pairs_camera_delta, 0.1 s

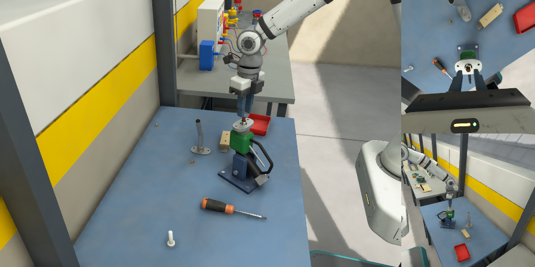R 138 -72 986, -1 83 55, 71 -38 59, 27. Base. Camera 744, 0 -84 -55

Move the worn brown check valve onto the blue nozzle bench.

position x=+0 y=+13 z=+10 grip=-1
